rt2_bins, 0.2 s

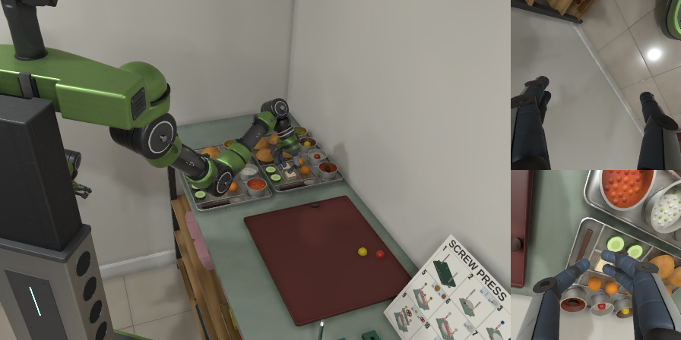R 620 -480 941, 12 3 -99, 44 90 8, 16, tips 0 -17 146, 12 16 146, -12 16 146. L 414 293 734, 37 7 -93, -93 11 -36, 126, tips 0 75 145, 12 -74 147, -12 -74 147. Base. Camera -820 -727 2002, 78 20 -59, 26 -96 3

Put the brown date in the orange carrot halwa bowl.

0 109 96 124 130 124 92 221 128 128 128 128 128 128 128 128 128 128 128 128 128 128 128 0 128 128 128 128 128 128 128 128 128 128 128 128
